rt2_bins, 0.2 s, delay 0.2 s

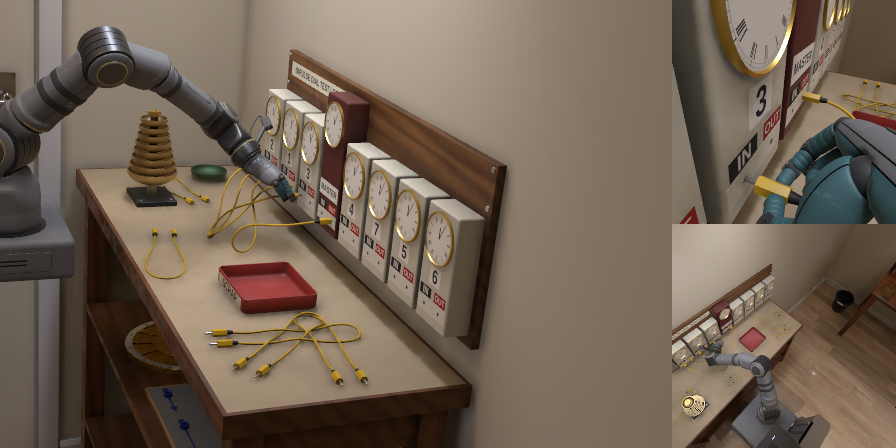R 606 -82 101, 63 1 -78, 1 -100 0, 2, tips 15 26 90, 16 45 92, 5 37 52. Base. Camera -142 -1950 760, 39 86 -33, 92 -38 9

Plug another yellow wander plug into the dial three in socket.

0 131 129 129 128 128 128 255 127 122 132 126 132 132 128 129 128 128 128 128
